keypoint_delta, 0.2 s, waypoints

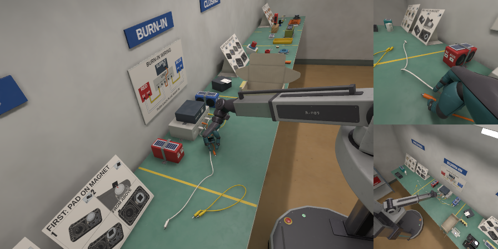R 32 754 813, 14 88 -46, -98 5 -19, 6, tips 15 31 122, 15 67 123, 6 36 87, -9 32 79, -18 32 70. Base. Camera 785, -9 58 81, 99 15 0

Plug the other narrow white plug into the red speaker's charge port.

R501514494496500499508500501t500505498i500495499m500500499r500499497l500500499 B500499500
